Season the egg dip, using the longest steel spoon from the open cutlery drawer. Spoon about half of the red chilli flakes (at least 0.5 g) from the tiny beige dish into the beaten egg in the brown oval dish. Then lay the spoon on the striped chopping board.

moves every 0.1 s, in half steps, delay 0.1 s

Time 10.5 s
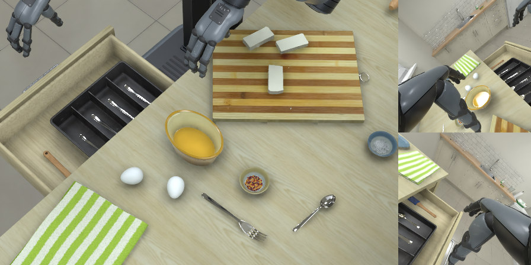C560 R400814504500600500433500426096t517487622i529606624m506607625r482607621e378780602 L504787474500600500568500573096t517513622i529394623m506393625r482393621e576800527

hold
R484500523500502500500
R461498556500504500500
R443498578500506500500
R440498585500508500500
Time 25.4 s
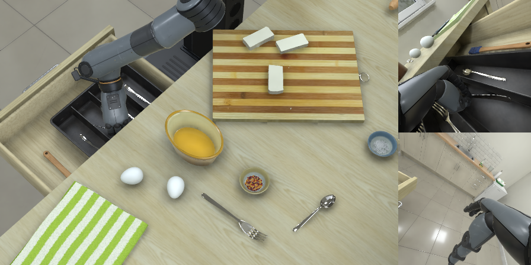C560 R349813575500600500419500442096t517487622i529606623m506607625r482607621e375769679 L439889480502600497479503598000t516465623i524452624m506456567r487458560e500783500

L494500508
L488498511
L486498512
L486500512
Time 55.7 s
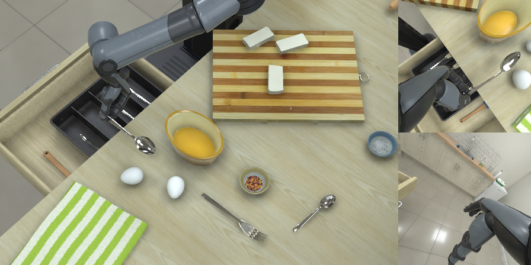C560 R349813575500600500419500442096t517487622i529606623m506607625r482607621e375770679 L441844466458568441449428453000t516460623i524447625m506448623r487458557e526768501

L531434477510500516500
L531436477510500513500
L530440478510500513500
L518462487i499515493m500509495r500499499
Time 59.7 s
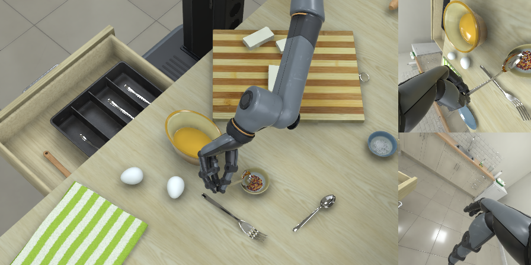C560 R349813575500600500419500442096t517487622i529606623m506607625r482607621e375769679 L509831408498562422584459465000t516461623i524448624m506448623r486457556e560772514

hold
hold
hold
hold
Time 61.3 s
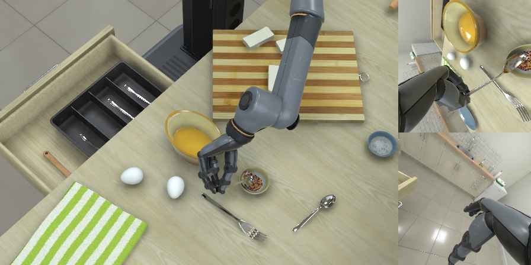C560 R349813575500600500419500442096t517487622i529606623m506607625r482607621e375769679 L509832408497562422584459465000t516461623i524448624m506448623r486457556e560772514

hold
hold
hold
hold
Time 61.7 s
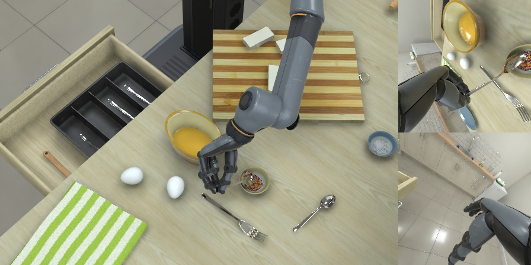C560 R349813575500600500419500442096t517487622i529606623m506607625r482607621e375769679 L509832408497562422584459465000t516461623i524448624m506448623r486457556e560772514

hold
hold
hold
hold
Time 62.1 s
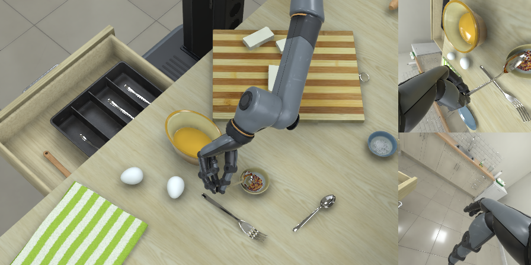C560 R349813575500600500419500442096t517487622i529606623m506607625r482607621e375769679 L509832408497562422584459465000t516461623i524448624m506448623r486457556e560772514

hold
hold
hold
hold
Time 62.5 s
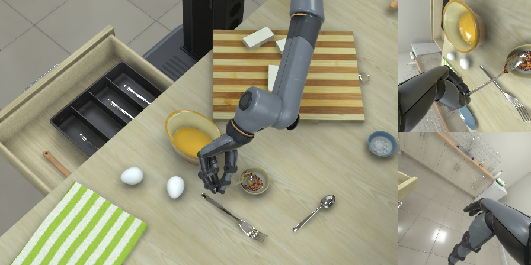C560 R349813575500600500419500442096t517487622i529606623m506607625r482607621e375769679 L509832408497562422584459465000t516461623i524448624m506448623r486457556e560772514

hold
hold
hold
hold
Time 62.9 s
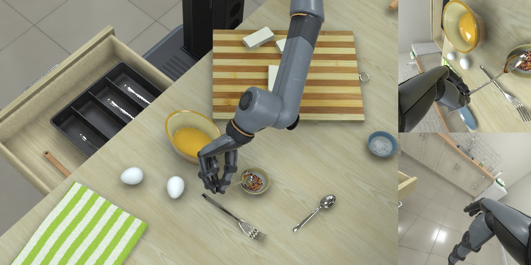C560 R349813575500600500419500442096t517487622i529606623m506607625r482607621e375769679 L509832408497562422584459465000t516461623i524448624m506448623r486457556e560772514

hold
hold
hold
hold
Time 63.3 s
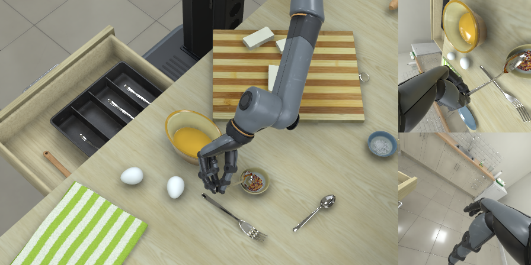C560 R349813575500600500419500442096t517487622i529606623m506607625r482607621e375769679 L509832408497562422584459465000t516461623i524448624m506448623r486457556e560772514

hold
hold
hold
hold
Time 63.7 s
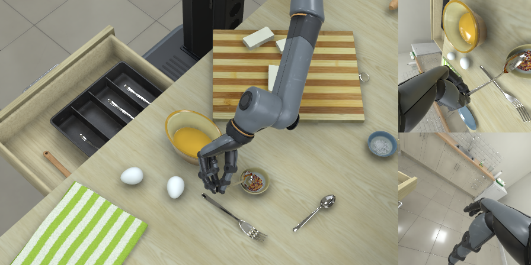C560 R349813575500600500419500442096t517487622i529606623m506607625r482607621e375769679 L509832408497562422584459465000t516461623i524448624m506448623r486457556e560772514

hold
hold
hold
hold
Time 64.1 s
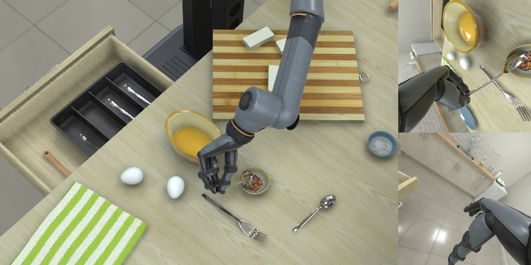C560 R349813575500600500419500442096t517487622i529606623m506607625r482607621e375769679 L509832408497562422584459465000t516461623i524448624m506448623r486457556e560772514

hold
hold
hold
hold
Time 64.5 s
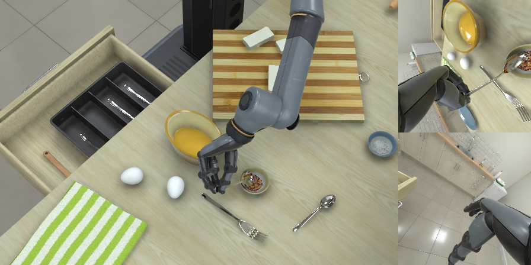C560 R349813575500600500419500442096t517487622i529606623m506607625r482607621e375769679 L509832408497562422584459465000t516461623i524448624m506448623r486457556e560772514

hold
hold
hold
hold
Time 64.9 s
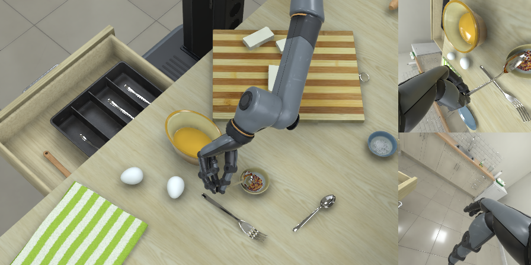C560 R349813575500600500419500442096t517487622i529606623m506607625r482607621e375769679 L509832408497562422584459465000t516461623i524448624m506448623r486457556e560772514

hold
hold
hold
hold
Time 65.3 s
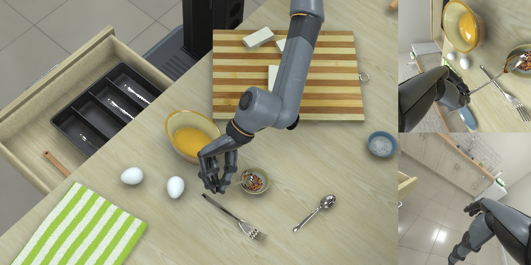C560 R349813575500600500419500442096t517487622i529606623m506607625r482607621e375769679 L509832408497562422584459465000t516461623i524448624m506448623r486457556e560772514

hold
hold
hold
hold
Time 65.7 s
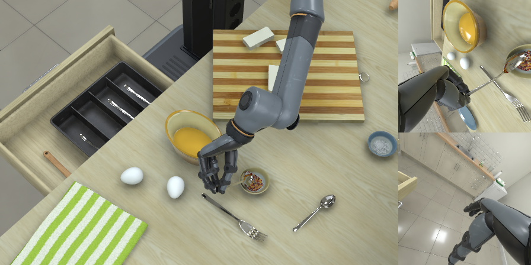C560 R349813575500600500419500442096t517487622i529606623m506607625r482607621e375769679 L509832408497562422584459465000t516461623i524448624m506448623r486457556e560772514

hold
hold
hold
hold
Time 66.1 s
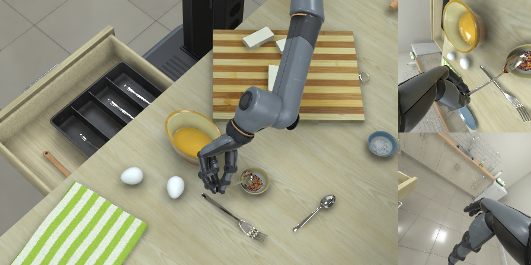C560 R349813575500600500419500442096t517487622i529606623m506607625r482607621e375769679 L509832408497562422584459465000t516461623i524448624m506448623r486457556e560772514

hold
hold
hold
hold
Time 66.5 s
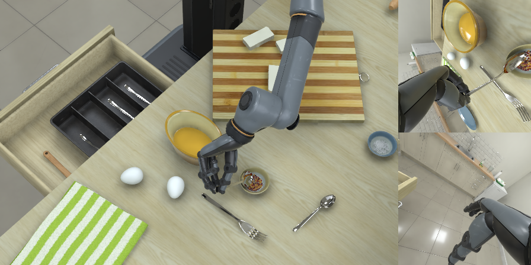C560 R349813575500600500419500442096t517487622i529606623m506607625r482607621e375769679 L509832408497562422584459465000t516461623i524448624m506448623r486457556e560772514

hold
hold
hold
hold
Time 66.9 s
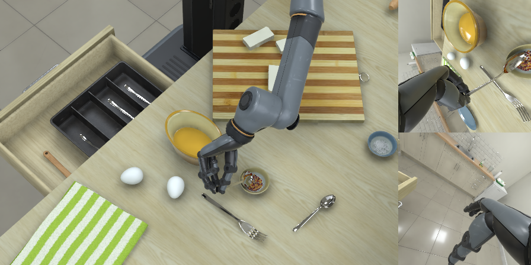C560 R349813575500600500419500442096t517487622i529606623m506607625r482607621e375769679 L509832408497562422584459465000t516461623i524448624m506448623r486457556e560772514

hold
hold
hold
hold
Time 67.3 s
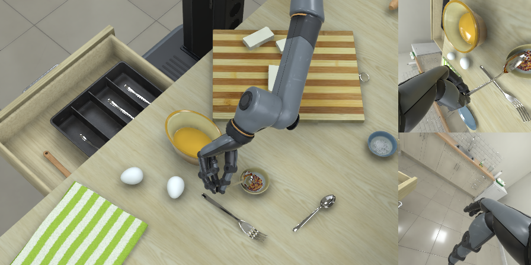C560 R349813575500600500419500442096t517487622i529606623m506607625r482607621e375769679 L509832408497562422584459465000t516461623i524448624m506448623r486457556e560772514

hold
L501492518494514501500
L500484536488526503500
L503484541485530506500
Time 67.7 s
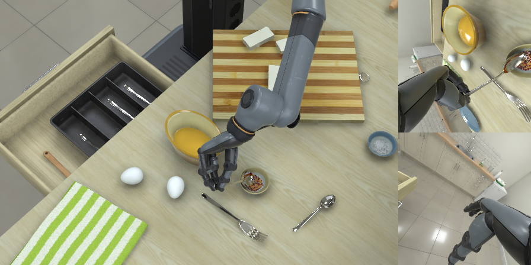C560 R349813575500600500419500442096t517487622i529606623m506607625r482607621e375769679 L508830412489559420581458459000t516461623i524448624m506448623r486457556e564770517

L503488538485532506500t504478491i499516492m500507496
L507490536485532506500
L509492537487532507500
L513494538487532507500
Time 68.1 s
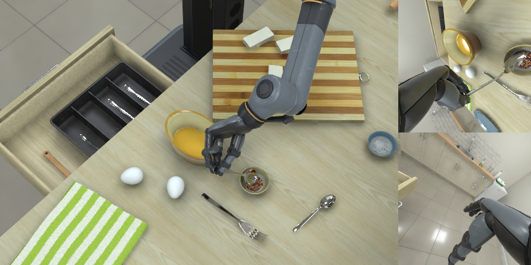C560 R349813575500600500419500442096t517487622i529606623m506607625r482607621e375769679 L509827420467548419572457445000t516461623i524448624m506448623r486457556e569766523

L516494538487532507500
L515494535488532506500
L515498532491534505500
L515500530493534502500
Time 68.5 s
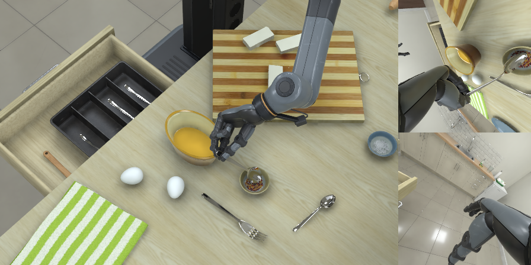C560 R349813575500600500419500442096t517487622i529606623m506607625r482607621e375769679 L511826429445539426559455433000t516461623i524448624m506448623r486457556e571764527

L516502525494534501500
L515502522494534501500
L515502522494534501500
L518502522494536501500
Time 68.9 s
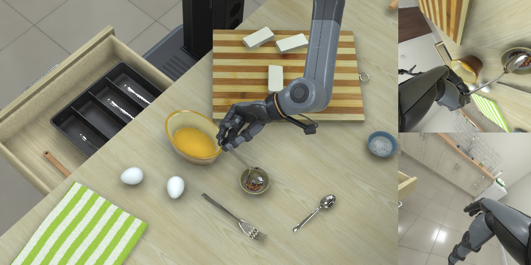C560 R349813575500600500419500442096t517487622i529606623m506607625r482607621e375769679 L514826435428535440541452422000t516461623i524448624m506448623r486457556e571766526

L519502521494536501500
L521502519494534501500
L522502515494534501500
L523502513496534502500
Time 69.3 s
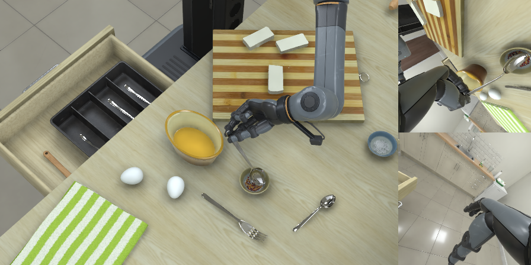C560 R349813575500600500419500442096t517487622i529606623m506607625r482607621e375769679 L519826439414532460520449416000t516461623i524448624m506448623r486457556e568769522

L523502513496534502500
L525500510496534502500e474520474
L525498507495532503500
L512496504496520502500
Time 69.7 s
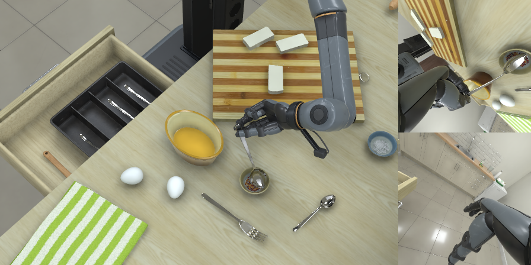C560 R349813575500600500419500442096t517487622i529606623m506607625r482607621e375769679 L524826442406528482500446416000t516461623i524448624m506448623r486457556e563774516

hold
L500498500
hold
hold
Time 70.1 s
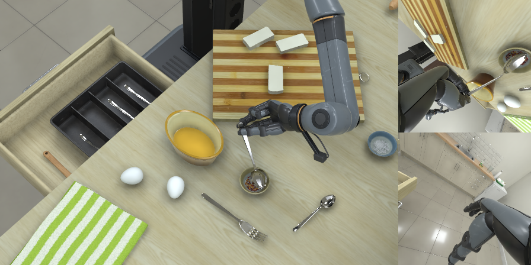C560 R349813575500600500419500442096t517487622i529606623m506607625r482607621e375769679 L524826443405528485497446416000t516461623i524448624m506448623r486457556e563774515

hold
hold
hold
hold
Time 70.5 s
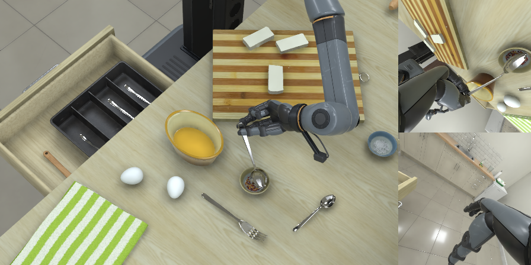C560 R349813575500600500419500442096t517487622i529606623m506607625r482607621e375769679 L524826443405528485497446416000t516461623i524448624m506448623r486457556e563774515

hold
L497494508
L490490515501498498500
L483490515507490498500
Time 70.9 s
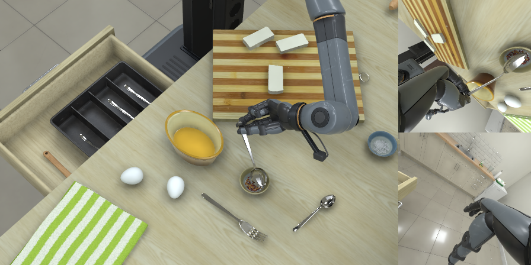C560 R349813575500600500419500442096t517487622i529606623m506607625r482607621e375769679 L524825444405529484498446416000t516461623i524448624m506448623r486457556e563774515

L481496511511484496500
L483506505511486496500
L489514501508492496500
L496516499
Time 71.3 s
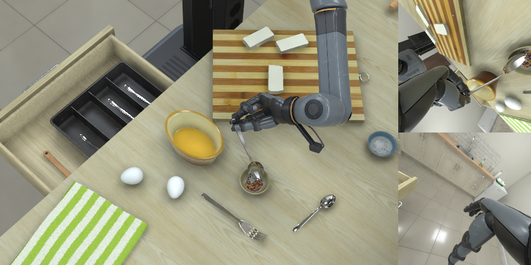C560 R349813575500600500419500442096t517487622i529606623m506607625r482607621e375769679 L520826445408533477504452412000t516461623i524448624m506448623r486457556e566771519

L500514500
L502508501
hold
hold
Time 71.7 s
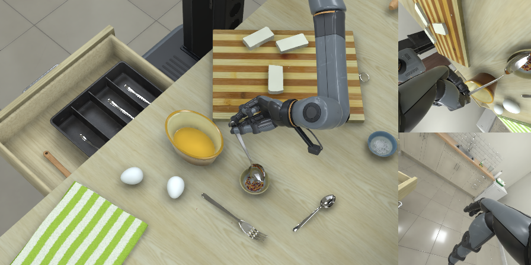C560 R349813575500600500419500442096t517487622i529606623m506607625r482607621e375769679 L520828445408533477504452412000t516461623i524449624m506448623r486457556e566771518

hold
hold
L500500500
hold
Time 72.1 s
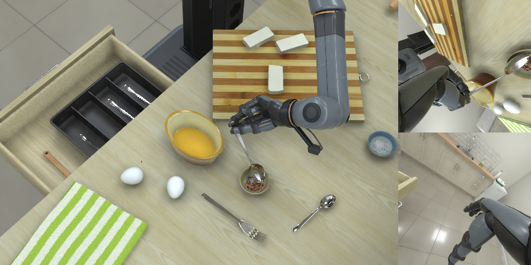C560 R349813575500600500419500442096t517487622i529606623m506607625r482607621e375769679 L520828445408533477504452412000t516461623i524449624m506448623r486457556e566771518

hold
hold
hold
hold
